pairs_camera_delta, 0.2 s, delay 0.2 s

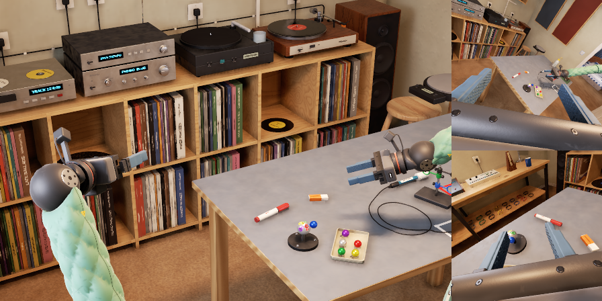R 365 70 2036, -94 26 23, 9 -47 88, 59. L -223 19 1453, 41 -23 88, 89 -11 -44, 110. Camera 1185, -1 -89 -45

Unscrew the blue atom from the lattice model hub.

R: position x=-7 y=+87 z=-3 rotation rx=-0.9 ry=-5.4 rz=-3.7 grip=-13 | L: position x=+0 y=+0 z=+1 rotation rx=+0.1 ry=+0.0 rz=+0.0
